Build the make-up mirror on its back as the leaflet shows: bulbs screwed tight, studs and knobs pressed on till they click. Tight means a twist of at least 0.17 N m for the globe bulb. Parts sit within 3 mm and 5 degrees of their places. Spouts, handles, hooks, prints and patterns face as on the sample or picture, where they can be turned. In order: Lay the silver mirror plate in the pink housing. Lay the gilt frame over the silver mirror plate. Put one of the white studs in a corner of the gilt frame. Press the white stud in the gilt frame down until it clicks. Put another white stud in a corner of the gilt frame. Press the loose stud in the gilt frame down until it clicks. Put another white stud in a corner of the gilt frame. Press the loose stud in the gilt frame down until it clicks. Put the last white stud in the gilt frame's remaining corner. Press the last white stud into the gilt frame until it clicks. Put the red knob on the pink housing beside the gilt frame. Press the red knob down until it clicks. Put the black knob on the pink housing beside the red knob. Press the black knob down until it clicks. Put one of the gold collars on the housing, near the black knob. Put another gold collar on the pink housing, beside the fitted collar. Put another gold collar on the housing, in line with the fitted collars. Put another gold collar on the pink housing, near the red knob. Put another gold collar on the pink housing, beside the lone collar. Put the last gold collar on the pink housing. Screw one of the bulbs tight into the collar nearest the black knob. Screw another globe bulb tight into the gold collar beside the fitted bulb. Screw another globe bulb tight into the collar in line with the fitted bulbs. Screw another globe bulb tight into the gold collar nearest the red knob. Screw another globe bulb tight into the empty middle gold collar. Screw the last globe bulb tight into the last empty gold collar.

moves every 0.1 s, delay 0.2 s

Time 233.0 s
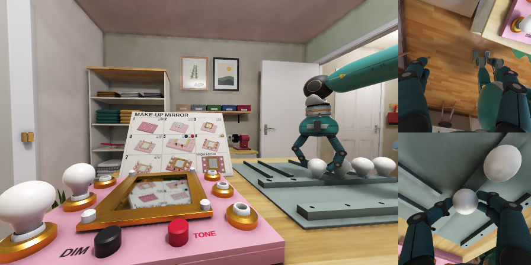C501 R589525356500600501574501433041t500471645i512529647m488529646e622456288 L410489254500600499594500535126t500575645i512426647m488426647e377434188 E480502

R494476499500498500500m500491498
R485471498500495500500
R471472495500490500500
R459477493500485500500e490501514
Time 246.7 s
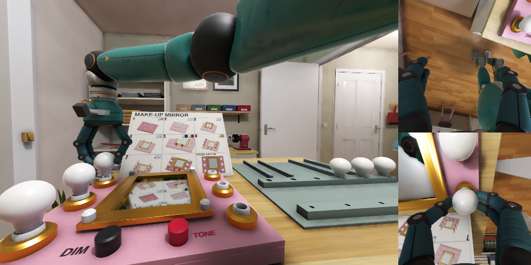C501 R438517338499600500400499497041t500471645i512528646m488528646e506466307 L410488254500600499594500535126t500575645i512426647m488426647e377434188 E480502

R500500500500484500500t500497500i500503500m500503500
R500500500500466500500t500496500i500504500m500504500
R500500500500452500500
R500500501500446500500i500503500
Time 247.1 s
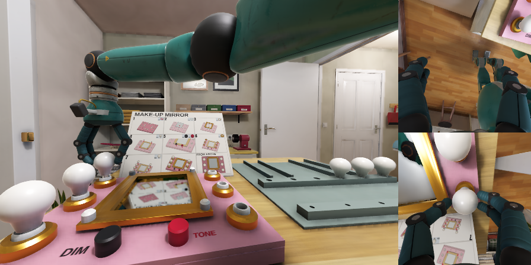C501 R438517338499600500401499489046t500468645i512531646m488531646e506466308 L410488254500600499594500535126t500575645i512426647m488426647e377434188 E480502

R499500501500445500500m500502500
R499500500500445500500t500499500
R500500500501445500500
R500500500501445500500
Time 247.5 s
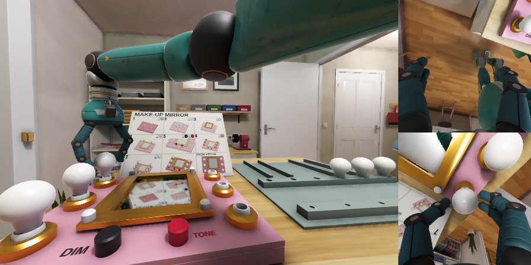C501 R437517338499600500439499421052t500465645i512534646m488534646e506466307 L410488254500600499594500535126t500575645i512426647m488426647e377434188 E480502

R500501500500445499500
R499500499500445499500
R499500500500445500500
R500500500500445500500
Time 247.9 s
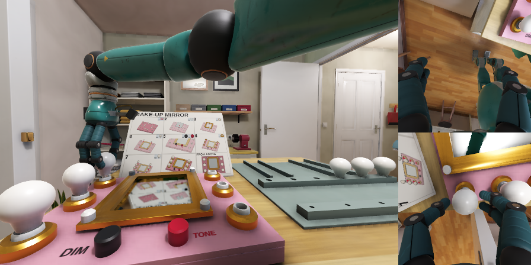C501 R437517338500600500517500401053t500465645i512534646m488534646e505466307 L410488254500600499594500535126t500575645i512426647m488426647e377434188 E480502

R500500500500445500500
R500500500500445500500
R500500500500445500500
R500500499500445500500
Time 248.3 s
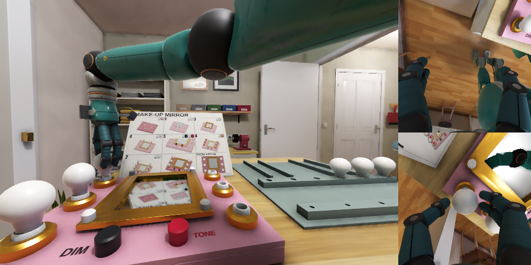C501 R437517338499600500584501446053t500465645i512534646m488534646e505466307 L410488254500600499594500535126t500575645i512426647m488426647e377434188 E480502

R500500499500445500500
R500500500500445500500
R500500500500445500500
R500500499500445500500e501504501
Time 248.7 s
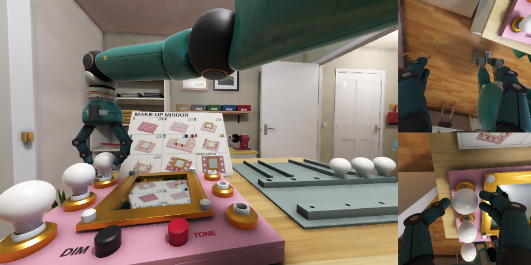C501 R437517337499600500597500525053t500465645i512534646m488534646e505465307 L410488254500600499594500535126t500575645i512426647m488426647e377434188 E480502

R500500500500445500500
R500500500500445500500
R500499500500445500500
R501500500500445500500
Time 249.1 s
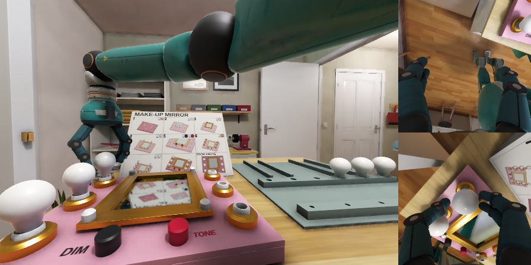C501 R437517337499600500547500588053t500465645i512534646m488534646e506466307 L410488254500600499594500535126t500575645i512426647m488426647e377434188 E480502

R501500500500445500500
R501500500500444500500
R500500500500445500500
R500500500500451500500
